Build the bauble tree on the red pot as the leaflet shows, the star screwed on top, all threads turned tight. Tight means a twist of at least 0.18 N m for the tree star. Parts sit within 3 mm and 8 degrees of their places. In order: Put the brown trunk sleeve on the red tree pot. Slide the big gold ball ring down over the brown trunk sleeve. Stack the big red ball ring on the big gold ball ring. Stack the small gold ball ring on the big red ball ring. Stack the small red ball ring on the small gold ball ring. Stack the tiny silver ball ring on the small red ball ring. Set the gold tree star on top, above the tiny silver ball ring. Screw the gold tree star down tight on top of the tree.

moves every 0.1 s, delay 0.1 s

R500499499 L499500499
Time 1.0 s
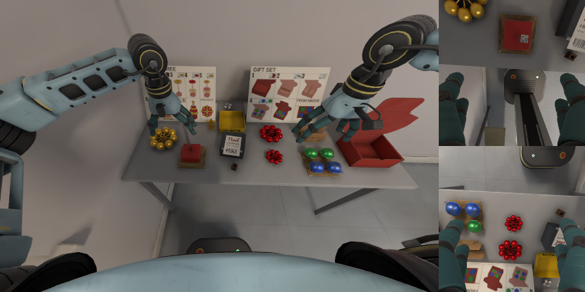C553 R572579321500600500400500497112t519434631i519566631m481566631r481434631e611510256 L462589336500600500600500503112t519566631i519434631m481434631r481566631e400545292 E498553

E490499
E464498
L500499499 E431496
E402495
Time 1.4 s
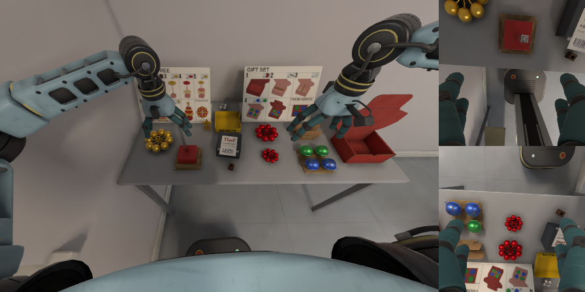C553 R562579328500600500401500486112t519434631i519566631m481566631r481434631e608510268 L450590332500600500599500514112t519566631i519434631m481434631r481566631e395546280 E492553

E390494
E399495
E428497
R500500498
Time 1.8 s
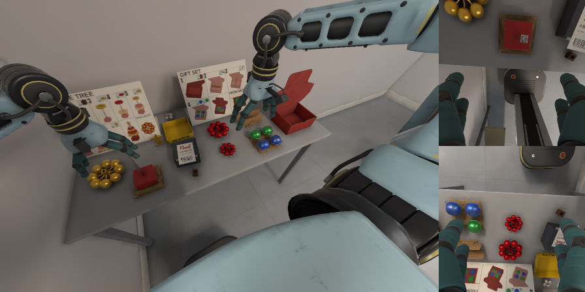C552 R518579345500600500415500447112t519434631i519566631m481566631r481434631e585511309 L415590303500600500585500553112t519566631i519434631m481434631r481566631e385546234 E468552

hold
hold
hold
hold
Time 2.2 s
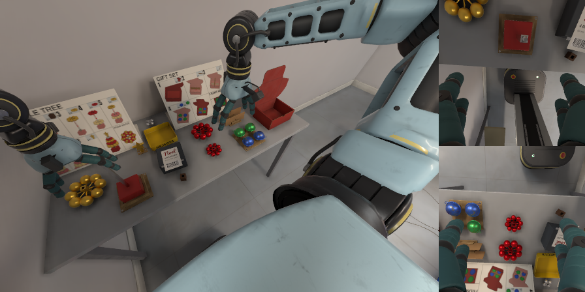C552 R512579346500600500418500442112t519434631i519566631m481566631r481434631e580511313 L411590298500600500582500558112t519566631i519434631m481434631r481566631e385546227 E465552

hold
R500499499
R500497499 L500497498
R500491499e498491501 L500492498e500492500
R500483499e499483501 L500483499e500484500
R500474498e499475501 L500474499e500475501
R501467498e499470500 L501467499e501470501
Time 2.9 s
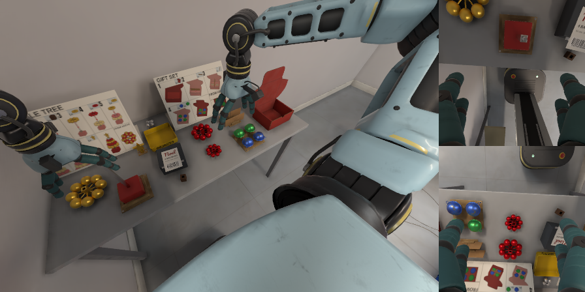C552 R511579346500600500418500442112t519434631i519566631m481566631r481434631e580511313 L411590298500600500582500558112t519566631i519434631m481434631r481566631e385546227 E465552

R501463498e499468499 L501464498e501468501
R500464499e498468499 L501465498e501469501
R500469499e498470501 L500469499e500471501
R500470499e498470501 L500470499e500471501
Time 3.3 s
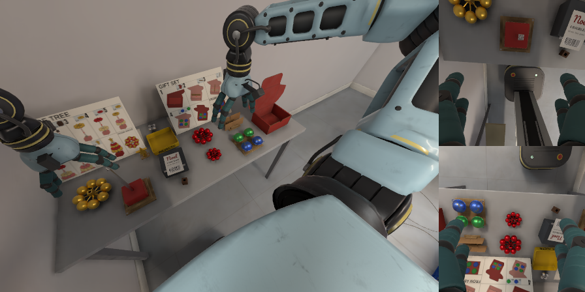C552 R511577346500600500418500442112t519434631i519566631m481566631r481434631e580511313 L411588298500600500582500558112t519566631i519434631m481434631r481566631e385546227 E465552

R500471499e499470501 L500471499e500471501
R500471499e499470501 L500471499e500471501
R501470498e499470501 L500470498e500471500
R501470498e499470501 L500470498e500470501
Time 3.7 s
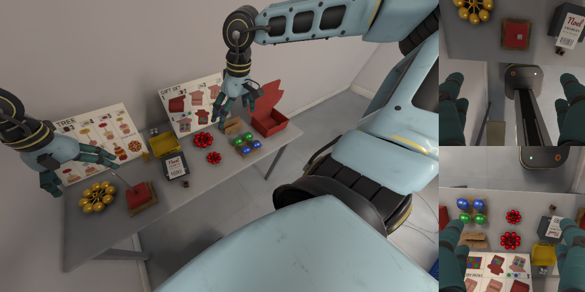C552 R511578346500600500418500442112t519434631i519566631m481566631r481434631e580510313 L411588298500600500582500558112t519566631i519434631m481434631r481566631e385545227 E465552

R501471498e499470501 L500471498e500471500
R500476499e498471502 L500476499e500473500
R500484499e498479502 L500484499e500481501
hold
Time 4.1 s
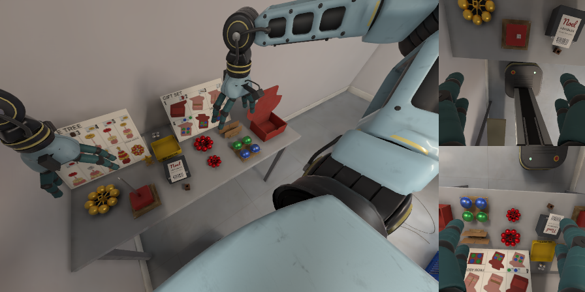C552 R512579346500600500418500442112t519434631i519566631m481566631r481434631e580511313 L411589298500600500582500558112t519566631i519434631m481434631r481566631e385546227 E465552

hold
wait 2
L501499499
L505501500501501498500
L515506502501502493500
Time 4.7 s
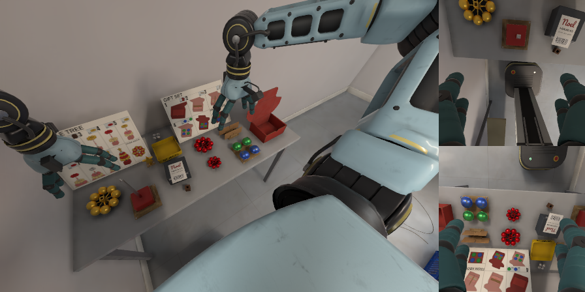C552 R512579346500600500418500442112t519434631i519566631m481566631r481434631e580511313 L411590298500600500582500558112t519566631i519434631m481434631r481566631e385546227 E465552

L529512505502504486500e501504503
L545517508503506479500e502507506
L562519510505506470500e502509506
L578518512506505462500e503515508
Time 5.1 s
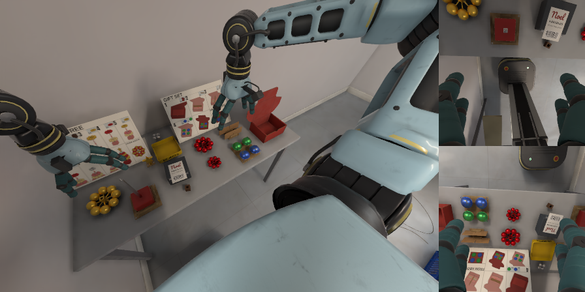C552 R512579346500600500418500442112t519434631i519566631m481566631r481434631e580511313 L420593300514599501583487554112t519566631i519434631m481434631r481566631e385547228 E465552

L592514514507502454500e503519509
L599506517508497448500e504525509
L600496522508490443500e505528509
L594487529506480440500e506529509
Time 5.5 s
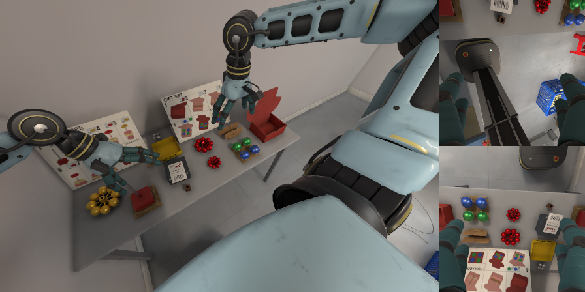C552 R512579346500600500418500442112t519434631i519566631m481566631r481434631e580511313 L449598305557582507569448550112t519566631i519434631m481434631r481566631e387554231 E465552

L579483539502469440500e507532508
L559487550496458443500e509535508
L534495560490448449500e510538506
L509506567483441455500e512539506
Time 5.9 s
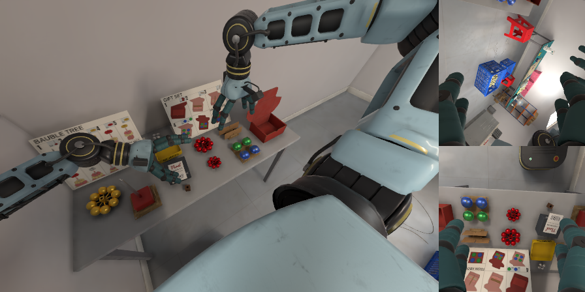C552 R512579346500600500418500442112t519434631i519566631m481566631r481434631e580511313 L474592318588535531510422561112t519566631i519434631m481434631r481566631e389563235 E465552

L486517567476436462500
L469533559469435467500e516542503
L460550543461436473500e518542502
L459567522455440478500e520542501
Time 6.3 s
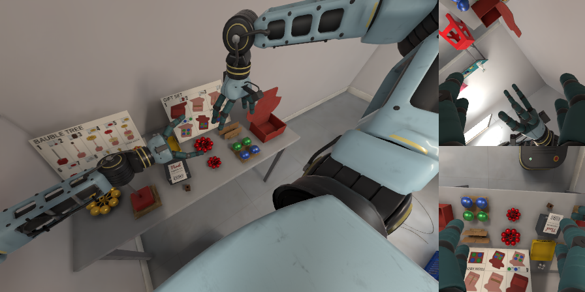C552 R512579346500600500418500442112t519434631i519566631m481566631r481434631e580511313 L471596339563516576440448561112t519566631i519434631m481434631r481566631e393574236 E465552

L466580497450447484500e521540501
L480585475448456489500e524538502
L496580457449465494500e526535504
L509568446452473498500e528532505
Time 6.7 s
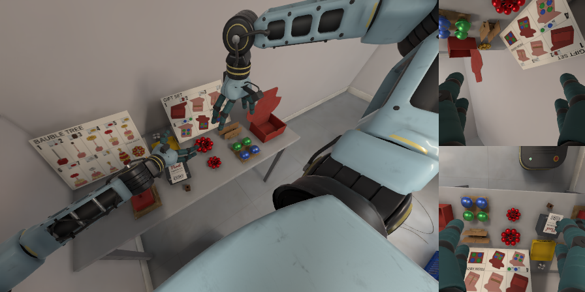C552 R512579346500600500418500442112t519434631i519566631m481566631r481434631e580511313 L460620341523550583407487534112t519566631i519434631m481434631r481566631e400586236 E465552

L518554440456481501500e529529506
L522541440460487502500e529526506
L523530443465492503500e527522506
L520521449470495503500e523517505
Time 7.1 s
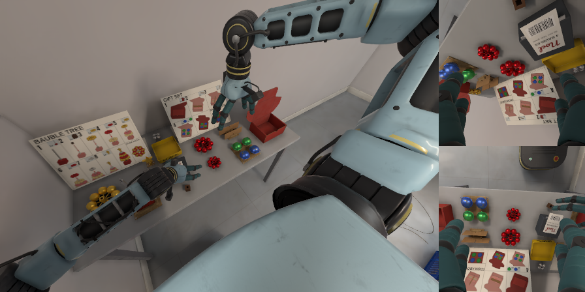C552 R511579346500600500418500442112t519434631i519566631m481566631r481434631e580511313 L464638324508582556401499516112t519566631i519434631m481434631r481566631e408594237 E465552

L516514457476497503500e519513504
L511508467482499502500e514509503
L507504478488499501500e510506502
hold
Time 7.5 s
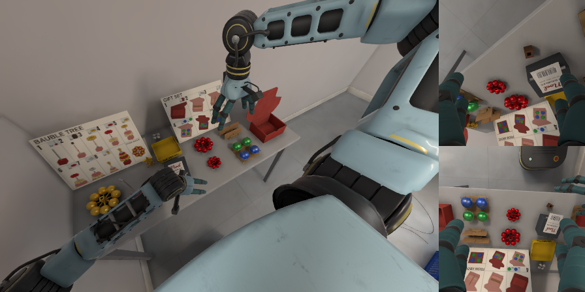C552 R511579346500600500418500442112t519434631i519566631m481566631r481434631e579511313 L469642311504594535401500513112t519566631i519434631m481434631r481566631e412598238 E465552

hold
L501500497
hold
hold
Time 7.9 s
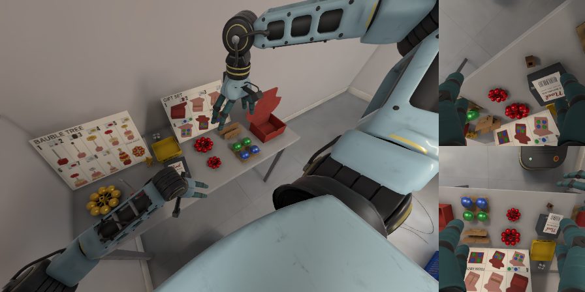C552 R511579346500600500418500442112t519434631i519566631m481566631r481434631e579511313 L469643309504595531401500513112t519566631i519434631m481434631r481566631e413598238 E465552

hold
hold
hold
L499499498
L499499497
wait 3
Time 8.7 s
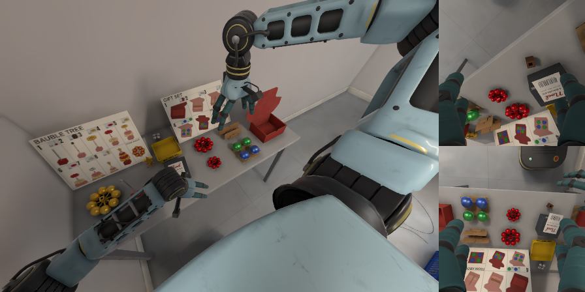C552 R511579346500600500418500442112t519434631i519566631m481566631r481434631e580511313 L469643308504595531401500513112t519566631i519434631m481434631r481566631e413598238 E465552

hold
B502496506
B507486521
B514473540
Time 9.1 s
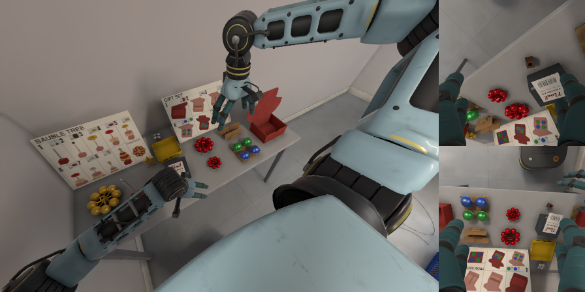C551 R512579346500600500418500442112t519434631i519566631m481566631r481434631e580511315 L470643309504595531401500513112t519566631i519434631m481434631r481566631e414599239 E465552

B520463555
B523457564
B524456566
B522459561
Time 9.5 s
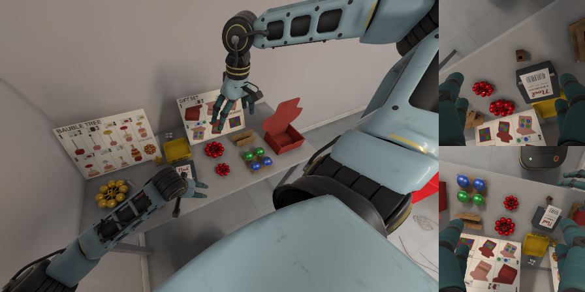C552 R511580346500600499418500442112t519434631i519566631m481566631r481434631e579511313 L469643308504595530401500513112t519566631i519434631m481434631r481566631e412598237 E465552

B518466550
B512478534
B505491515
hold
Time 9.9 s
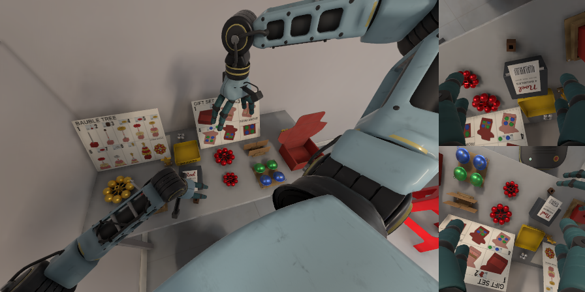C552 R511580345500600499418500442112t519434631i519566631m481566631r481434631e579510311 L469643307504595530401500513112t519566631i519434631m481434631r481566631e412598235 E465552

hold
L501499498
hold
hold
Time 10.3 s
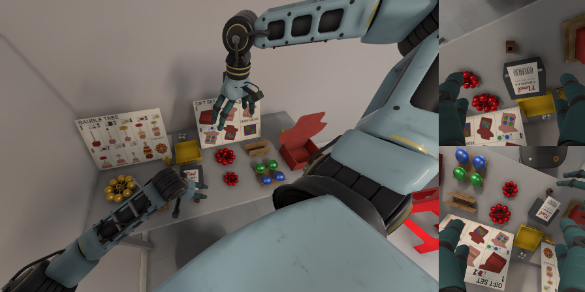C551 R511579346500600500418500442112t519434631i519566631m481566631r481434631e580511314 L470643309504595531401500513112t519566631i519434631m481434631r481566631e413599239 E465552

hold
hold
hold
hold
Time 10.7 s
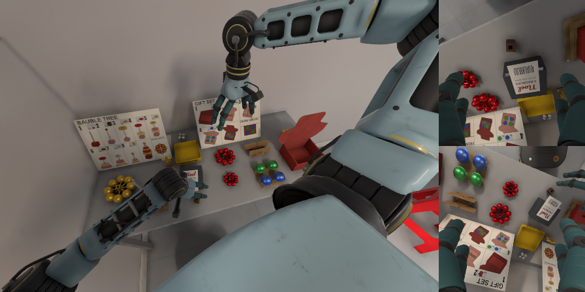C552 R511579346500600500418500442112t519434631i519566631m481566631r481434631e580511313 L469643308504595531401500513112t519566631i519434631m481434631r481566631e413598238 E465552

hold
hold
R500500499 L500500499
R500505498e499505500 L500505498e500505500
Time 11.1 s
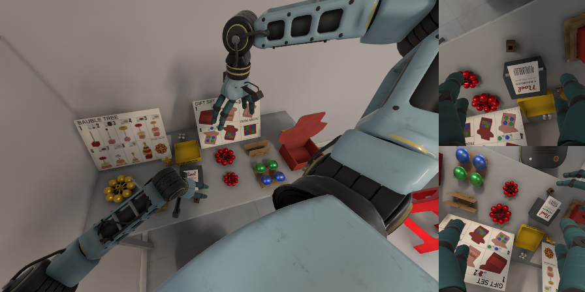C552 R511579346500600500418500442112t519434631i519566631m481566631r481434631e579511313 L469643308504595531401500513112t519566631i519434631m481434631r481566631e413598238 E465552

R500513497e499514500 L499513498e500514500
R500523498e499523501 L500523498e500523500
R500530498e499529502 L499531499e501529500
R499534499e498530502 L500535499e501531499
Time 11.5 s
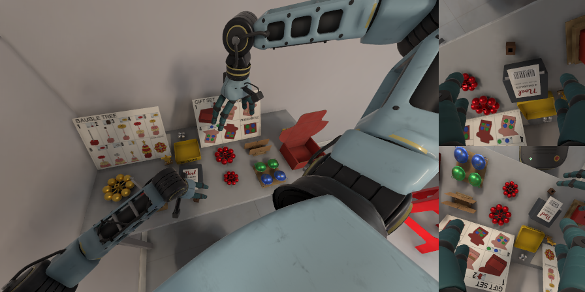C552 R511580346500600500418500442112t519434631i519566631m481566631r481434631e580511314 L469643308504595531401500513112t519566631i519434631m481434631r481566631e413599238 E465552

R499533499e499530502 L500534499e501531499
R500528498e499529500 L500528499e500529500
R500519498e500525499 L500519498e499524502
hold
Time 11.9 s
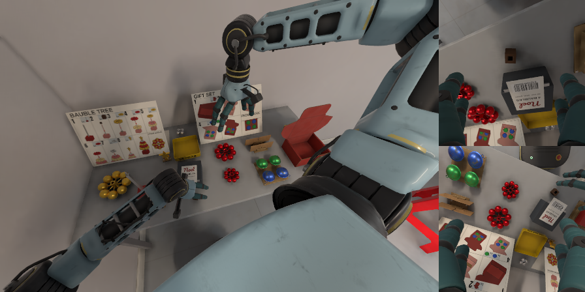C552 R511580346500600500418500442112t519434631i519566631m481566631r481434631e580511314 L470644308504595531401500513112t519566631i519434631m481434631r481566631e413599237 E465552

hold
hold
hold
hold
E509500
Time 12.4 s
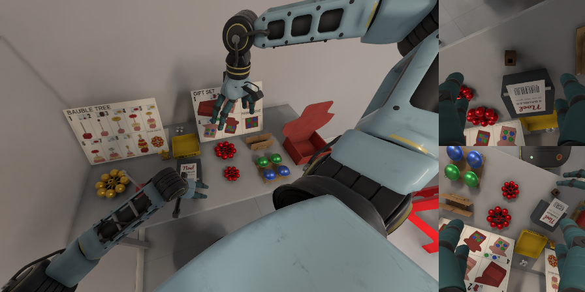C552 R511579346500600500418500442112t519434631i519566631m481566631r481434631e580511313 L470643308504595531401500513112t519566631i519434631m481434631r481566631e413598238 E465552

E533502
L499500499 E566505
E597508
E613509
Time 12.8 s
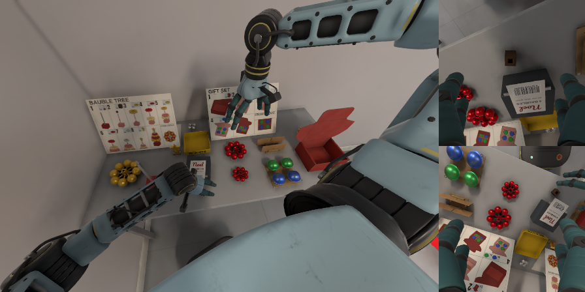C552 R534579341500600500408500460112t519434631i519566631m481566631r481434631e594510296 L485643313510595529406500533112t519566631i519434631m481434631r481566631e416598256 E476553

E608508
E583506
hold
hold
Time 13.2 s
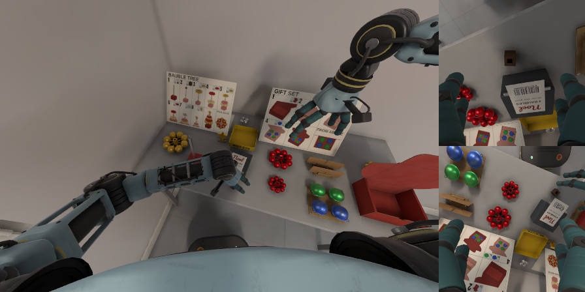C554 R573578320500600500400500499112t519434631i519566631m481566631r481434631e611510254 L517642313521595523426500567112t519566631i519434631m481434631r481566631e431598287 E499554

hold
hold
hold
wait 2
L500507495t500489500i500511500m500511500r500489500
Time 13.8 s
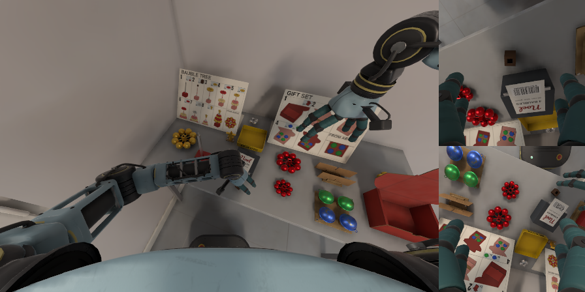C554 R575578319500600500400500500112t519434631i519566631m481566631r481434631e611510253 L519642312521595523427500568112t519566631i519434631m481434631r481566631e432598288 E500554

L500514489t500488500i500512500m500512500r500488500
L499520474t500489500i500511500m500511500r500489500
L498521461t500489499i500510499m500510499r500490499
L498523455t500489500i500511500m500511500r500489500
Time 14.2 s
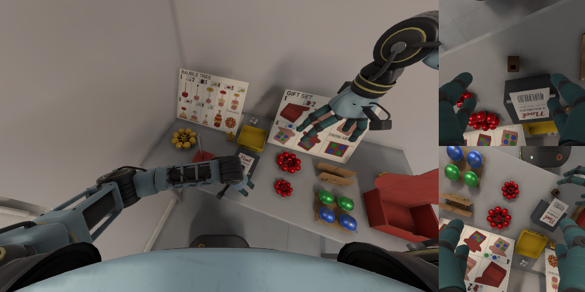C554 R575579319500600500400500500112t519434631i519566631m481566631r481434631e611510253 L519647307521595523427500568090t519552631i519447631m481447631r481553631e431600285 E500554

L498524459t500489500i500511500m500511500r500489500
L499526478t500488500i500512500m500512500r500488500
R499500499 L500525501500501500500t500490500i500511500m500511500r500489500
L501521525t500495500i500504500m500504500r500496500
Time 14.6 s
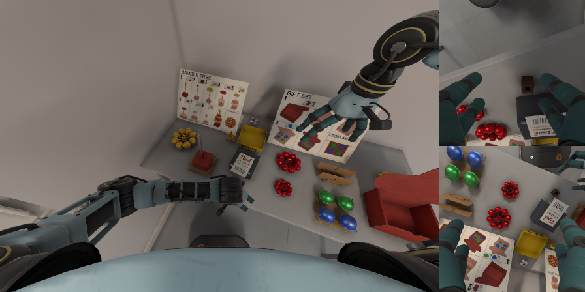C554 R575578319500600500400500500112t519434631i519566631m481566631r481434631e611510253 L519655298521595523427500568062t519538631i519459631m481459631r481540631e431604282 E500554

L501516540t500497500i500505500m500505500r500495500
L501514541t500497500i500505500m500505500r500495500
L500513533t500490498i500516498m500516498r500485498
L500509520t500496499i500506499m500506499r500494499
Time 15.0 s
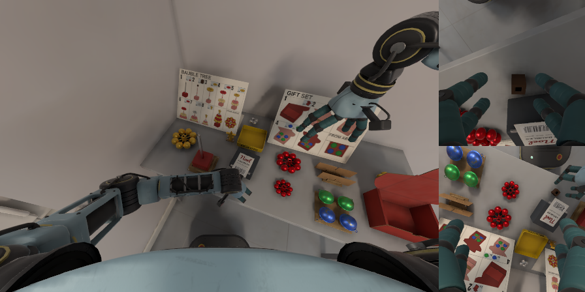C554 R575579319500600500400500500112t519434631i519566631m481566631r481434631e611510253 L519660309521595522427500568050t519533631i519466631m481466631r481534631e433602283 E500554

L499505510t500502500i500499500m500499500r500501500
hold
hold
Li500497500m500497500
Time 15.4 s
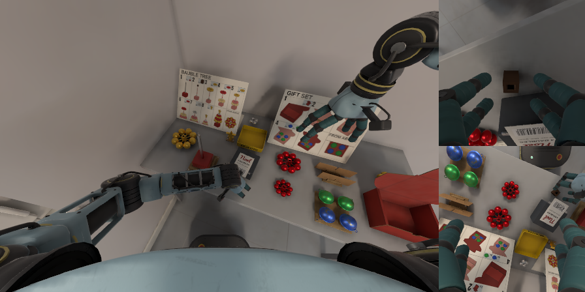C554 R575579319500600500400500500112t519434631i519566631m481566631r481434631e611510253 L519662312521595523427500568053t519535631i519465631m481465631r481534631e433602284 E500554

hold
Lr500501500
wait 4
L500506498t500488500i500512500m500512500r500488500
L500513497
L500519497t500488500i500512500m500512500r500488500
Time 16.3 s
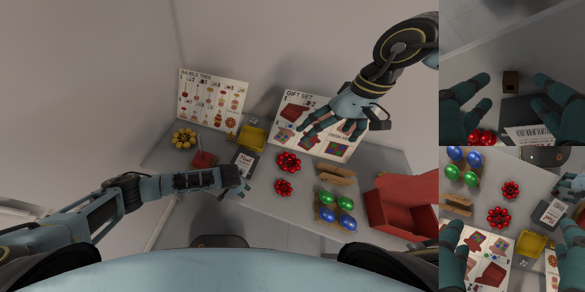C554 R575579319500600500400500500112t519434631i519566631m481566631r481434631e611510253 L519663312521595523427500568039t519527631i519472631m481472631r481528631e433602283 E500554

L500521498t500493500i500509500m500509500r500492500
L499518498t500493498i500511497m500511497r500489497
L499514498t500496500i500504500m500504500r500495500
L499508499t500495499i500507498m500507498r500493498
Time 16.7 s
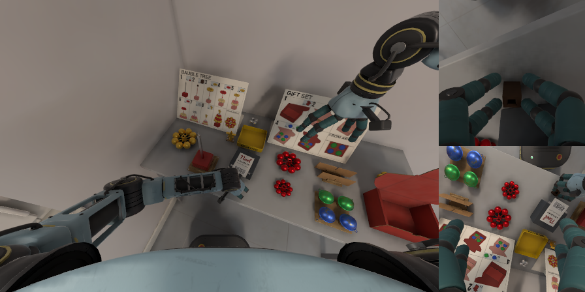C554 R575579319500600500400500500112t519434631i519566631m481566631r481434631e611510253 L519669312521595523427500568020t519518630i519482630m481481630r481519630e434604282 E500554

Lt500488496i500519493m500520493r500480492
Lt500480490i500531483m500533482r500467482
Li500527485m500532483
Lt500509504i500487506m500500501r500499501
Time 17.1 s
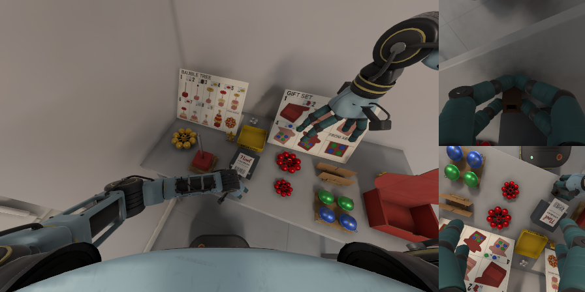C554 R575579319500600500400500500112t519434631i519566631m481566631r481434631e611510253 L519670312521595523427500568000t519507626i519497625m481483630r481518630e434604282 E500554

Lt500510505
Li500486506
Lm500502501
L499497499m500503500r500497500
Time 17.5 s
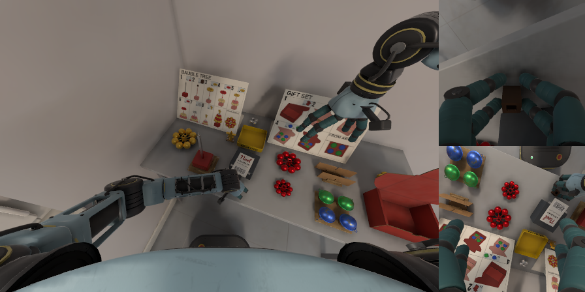C554 R575579319500600500400500500112t519434631i519566631m481566631r481434631e611510253 L519670312521595523427500568017t519517631i519484631m481480632r481519632e434604282 E500554

L499493499m500504500
L499486499r500496499
L499477498m500504499
L494466494500499500500m500505499r500495499
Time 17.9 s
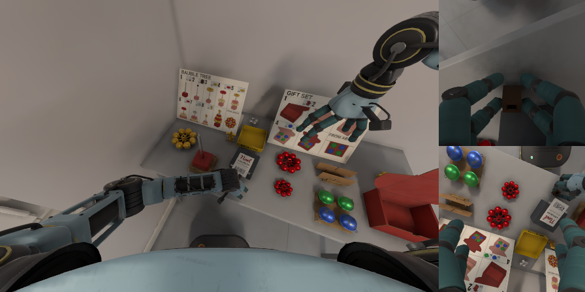C554 R575579319500600500400500500112t519434631i519566631m481566631r481434631e611510253 L519667312521595523427500568018t519517631i519483631m481481632r481519632e434603282 E500554

L486456489499498500500m500505498
L470446484499495500500r500495499
L455439481500493500500m500506498r500494498
L446431488500490500500m500506498
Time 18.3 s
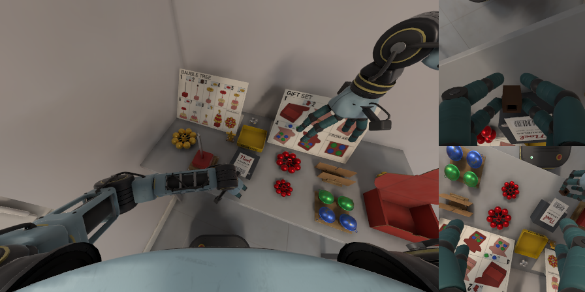C554 R575579319500600500400500500112t519434631i519566631m481566631r481434631e611510253 L513652308521595523425501566018t519517631i519483631m481481632r481519632e425601283 E500554

L443426498500488501500
L446422511500487501500r500493498
L449421521500486501500m500507497
L453421530500485501500r500493497
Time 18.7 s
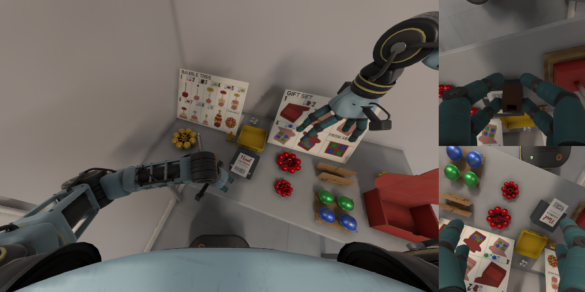C554 R575579319500600500400500500112t519434631i519566631m481566631r481434631e612510253 L496629310518595526417501555018t519517631i519483631m481481632r481519632e413594284 E500554

L455422539500485501500e480460519
L458427549500486501500r500492497e483455521
L461435558500487501500m500508497e486449522
L468451564500489500500e490454518
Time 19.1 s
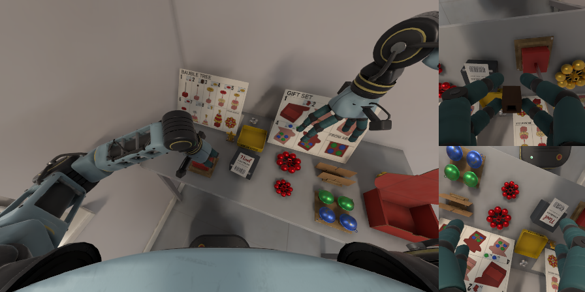C554 R575579319500600500400500500112t519434631i519566631m481566631r481434631e612510253 L483607323513595528409500542018t519517631i519483631m481481631r481518631e407581290 E500554

L475468563500491500500r500492497
L483488552r500491497
L489503537m500509498
L494508520
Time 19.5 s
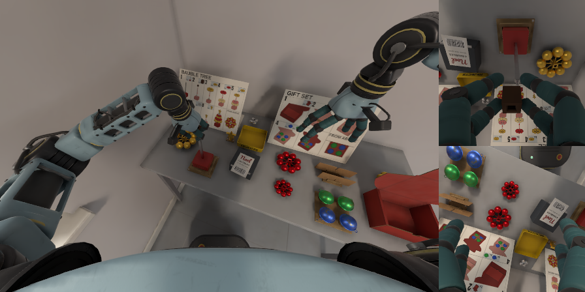C554 R575579319500600500400500500112t519434631i519566631m481566631r481434631e612510252 L477600341511595528407500535018t519517631i519483631m481481631r481518631e406573293 E500554

L497507509501499500500
Lm500510497r500490497
hold
hold
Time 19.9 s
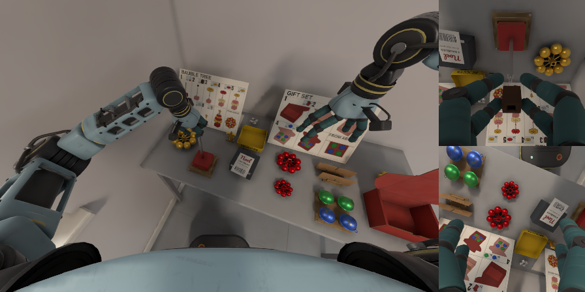C554 R575579319500600500400500500112t519434631i519566631m481566631r481434631e612510253 L476602343511595529406500535018t519517631i519483631m481482631r481518631e406574293 E500554

hold
L500503498m500511497
L501507497r500489497
L501511497
L501513497m500511496
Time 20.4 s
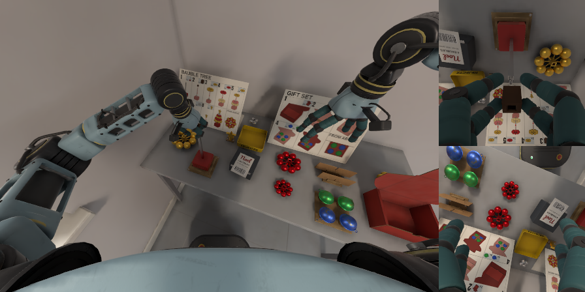C554 R575579319500600500400500500112t519434631i519566631m481566631r481434631e612510253 L477604343511595529406500535018t519517631i519483631m481482632r481518631e406574293 E500554

L500515498
L499515498m500512496r500488497
L499515499
L499514499r500488496
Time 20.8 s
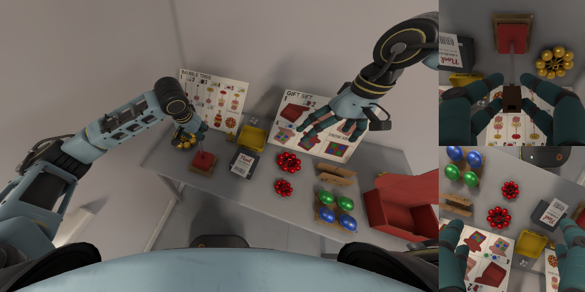C554 R575579319500600500400500500112t519434631i519566631m481566631r481434631e612510253 L477608343511595529406500535018t519517631i519483631m481482631r481518632e406576292 E500554

L499514499m500512496
L499516499r500487496
L500522499r500487495
L500529499
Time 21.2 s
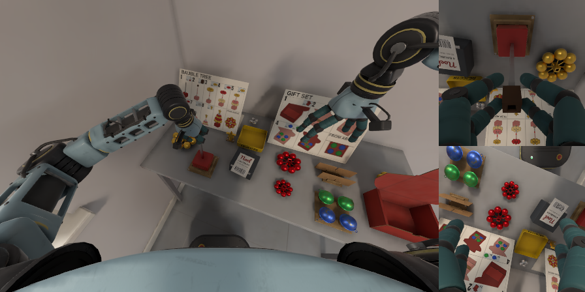C554 R575579319500600500400500500112t519434631i519566631m481566631r481434631e612510253 L477613343511595529406500535018t519517631i519483631m481482631r481518632e406578291 E500554

L500537498m500513495
L500542499r500487495
L499548498501501499500
L499551499r500486495
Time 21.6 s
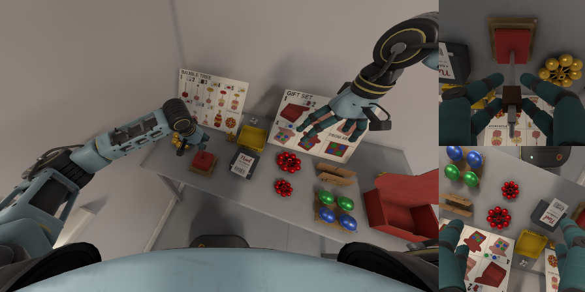C554 R575579319500600500400500500112t519434631i519566631m481566631r481434631e612510253 L477626343511595529406500535018t519517631i519483631m481482631r481518632e406582288 E500554

L499554498
L500556499
L500557498m500514495r500486494
L500556498
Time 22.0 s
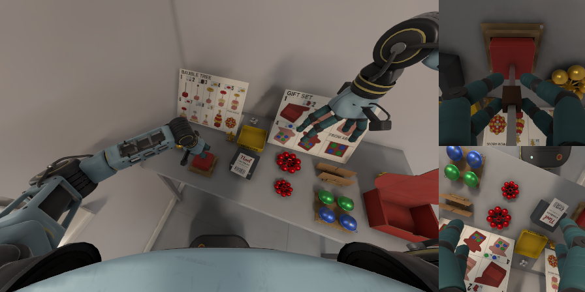C554 R575579319500600500400500500112t519434631i519566631m481566631r481434631e612510253 L477643343511595529406501535018t519517631i519483631m481482631r481518631e407588285 E500554

L499545498
L500531499r500485494
hold
L500507499m500515494
